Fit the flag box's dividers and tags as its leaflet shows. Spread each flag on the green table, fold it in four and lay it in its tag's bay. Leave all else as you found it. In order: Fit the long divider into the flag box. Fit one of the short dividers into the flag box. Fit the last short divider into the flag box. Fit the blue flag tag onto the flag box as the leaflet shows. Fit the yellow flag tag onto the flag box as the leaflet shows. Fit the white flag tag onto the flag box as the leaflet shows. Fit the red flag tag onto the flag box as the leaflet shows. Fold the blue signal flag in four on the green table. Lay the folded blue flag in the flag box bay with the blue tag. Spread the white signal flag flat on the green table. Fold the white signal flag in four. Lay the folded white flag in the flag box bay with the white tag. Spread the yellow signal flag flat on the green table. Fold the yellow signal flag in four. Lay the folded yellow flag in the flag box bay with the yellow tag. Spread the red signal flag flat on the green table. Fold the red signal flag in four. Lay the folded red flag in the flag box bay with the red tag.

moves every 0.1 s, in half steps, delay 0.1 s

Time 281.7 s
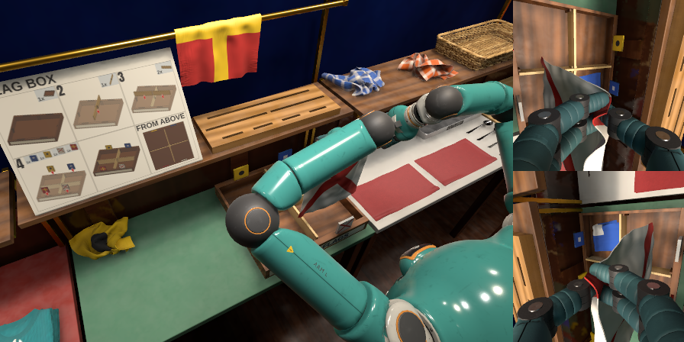C545 R585646431472582550540557429000t500496645i512500646m488502646e667619432 L543646407472582550460443571000t500506646i512501645m488499647e500615335

B502516500
B503519500
B503521500
B504523500
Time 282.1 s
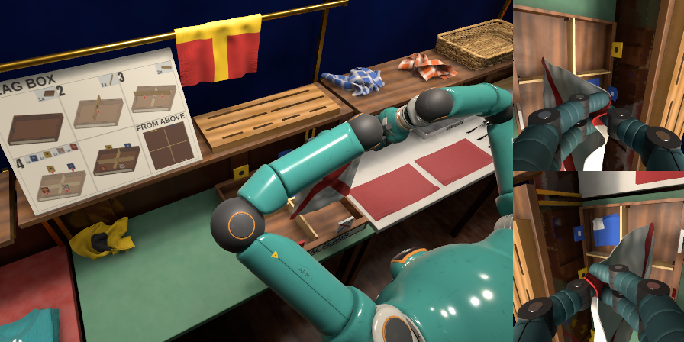C545 R578646428472582550540557429000t500496645i512500646m488502646e660619429 L535646404472582550460442571000t500506646i512501645m488499647e493615332

R500500500 B504525500
B505528500
B505530500
B505532500
